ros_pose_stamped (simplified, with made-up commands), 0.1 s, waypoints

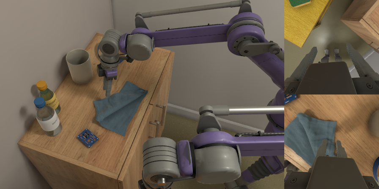R 552 -529 863, 17 0 -99, -3 -100 -1, 24. L 565 -46 975, 0 0 -100, 0 -100 0, 80. Camera 680 132 1686, -24 -56 -79, -92 38 1
right_pose: {position: {x: 0.5519, y: -0.5287, z: 0.8628}, orientation: {x: -0.996, y: 0.017, z: -0.085, w: 0.002}}
right_gripper: {position: 0.0238}
left_pose: {position: {x: 0.5648, y: -0.0456, z: 0.9745}, orientation: {x: 1.000, y: 0.000, z: 0.000, w: 0.000}}
left_gripper: {position: 0.0800}

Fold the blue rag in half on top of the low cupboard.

right_pose: {position: {x: 0.5855, y: -0.5339, z: 0.8481}, orientation: {x: -0.996, y: 0.041, z: -0.081, w: -0.001}}
left_pose: {position: {x: 0.5647, y: -0.0457, z: 0.9746}, orientation: {x: 1.000, y: 0.000, z: 0.000, w: 0.000}}
